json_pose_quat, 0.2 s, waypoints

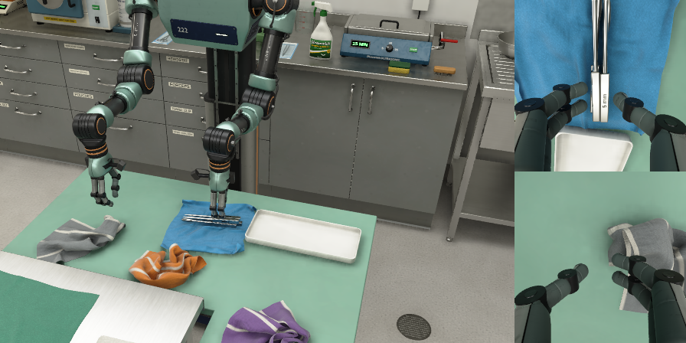R 595 -112 937, 0 12 -99, 100 1 0, 27, tips 0 -23 145, 12 21 147, -12 21 146. L 502 201 906, 0 0 -100, -99 -16 0, 29, tips 0 24 146, 12 -22 146, -12 -23 146. Base. Camera 1690 709 1884, -79 -27 -55, -32 95 1
{"right": {"position": [0.595, -0.112, 0.937], "rotation": [0.043, -0.704, -0.708, -0.045], "gripper": 0.027, "thumb": [0.000, -0.023, 0.145], "index": [0.012, 0.021, 0.147], "middle": [-0.012, 0.021, 0.146]}, "left": {"position": [0.502, 0.201, 0.906], "rotation": [0.002, 0.762, -0.647, -0.001], "gripper": 0.029, "thumb": [0.000, 0.024, 0.146], "index": [0.012, -0.022, 0.146], "middle": [-0.012, -0.023, 0.146]}, "base": [0.000, 0.000, 0.000]}

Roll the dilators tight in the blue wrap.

{"right": {"index": [0.012, 0.022, 0.147], "middle": [-0.012, 0.022, 0.146]}, "left": {"position": [0.503, 0.201, 0.910], "thumb": [0.000, 0.023, 0.146]}}
